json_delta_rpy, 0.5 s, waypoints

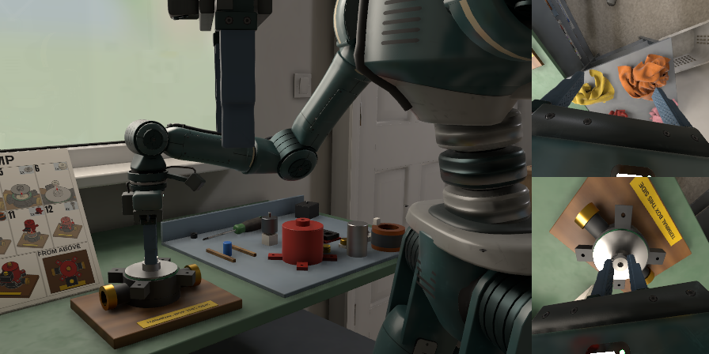R 462 -233 97, 0 1 -100, -5 100 1, 23. L 345 282 365, 0 0 -100, 0 100 0, 110. Base. Camera 369 683 393, -12 -98 -17, -99 12 0

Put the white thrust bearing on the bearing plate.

{"right": {"position": {"x": 0.0, "y": -0.1, "z": 0.0}, "grip": 0.49}, "left": {"position": {"x": 0.1, "y": -0.1, "z": 0.0}}, "base": {"forward": -0.1, "left": 0.1, "turn_left": 0.0}}
